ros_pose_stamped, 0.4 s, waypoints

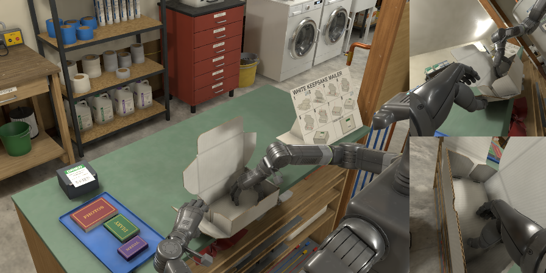R 484 -2 880, -2 -8 -100, 65 76 -7, 67, tips 15 6 124, 21 88 126, 4 88 125, -13 89 122, -28 90 109. L 463 251 968, 33 -65 -68, -30 61 -73, 55, tips 15 -11 124, 21 -80 125, 4 -81 125, -12 -81 122, -27 -83 109. Base. Camera -196 867 1869, 61 -58 -54, -68 -73 1
right_pose: {position: {x: 0.4843, y: -0.0017, z: 0.8804}, orientation: {x: 0.346, y: 0.937, z: -0.039, w: 0.005}}
right_gripper: {position: 0.0674}
right_thumb: {thumb_x: 0.0145, thumb_y: 0.0056, thumb_z: 0.1242}
right_index: {index_x: 0.0209, index_y: 0.0879, index_z: 0.1256}
right_middle: {middle_x: 0.0042, middle_y: 0.0881, middle_z: 0.1253}
right_ring: {ring_x: -0.0126, ring_y: 0.0888, ring_z: 0.1216}
right_little: {little_x: -0.0276, little_y: 0.0901, little_z: 0.1088}
left_pose: {position: {x: 0.4628, y: 0.2511, z: 0.9677}, orientation: {x: -0.207, y: 0.894, z: -0.388, w: 0.093}}
left_gripper: {position: 0.0545}
left_thumb: {thumb_x: 0.0155, thumb_y: -0.0110, thumb_z: 0.1238}
left_index: {index_x: 0.0210, index_y: -0.0805, index_z: 0.1255}
left_middle: {middle_x: 0.0042, middle_y: -0.0805, middle_z: 0.1249}
left_ring: {ring_x: -0.0124, ring_y: -0.0812, ring_z: 0.1217}
left_little: {little_x: -0.0271, little_y: -0.0830, little_z: 0.1089}
base: {forward: 0.0000, left: 0.0000, turn_left: 0.000}

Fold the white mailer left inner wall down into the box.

right_pose: {position: {x: 0.4828, y: -0.0026, z: 0.8690}, orientation: {x: 0.344, y: 0.937, z: -0.056, w: -0.001}}
right_gripper: {position: 0.0737}
right_thumb: {thumb_x: 0.0146, thumb_y: 0.0063, thumb_z: 0.1242}
right_index: {index_x: 0.0238, index_y: 0.1000, index_z: 0.1236}
right_middle: {middle_x: 0.0043, middle_y: 0.0879, middle_z: 0.1253}
right_ring: {ring_x: -0.0125, ring_y: 0.0891, ring_z: 0.1214}
right_little: {little_x: -0.0275, little_y: 0.0898, little_z: 0.1087}
left_pose: {position: {x: 0.4719, y: 0.2225, z: 0.9881}, orientation: {x: -0.186, y: 0.890, z: -0.407, w: 0.087}}
left_gripper: {position: 0.0516}
left_thumb: {thumb_x: 0.0155, thumb_y: -0.0140, thumb_z: 0.1239}
left_index: {index_x: 0.0209, index_y: -0.0802, index_z: 0.1251}
left_ring: {ring_x: -0.0123, ring_y: -0.0809, ring_z: 0.1217}
left_little: {little_x: -0.0271, little_y: -0.0831, little_z: 0.1089}
base: {forward: -0.0001, left: 0.0001, turn_left: 0.000}
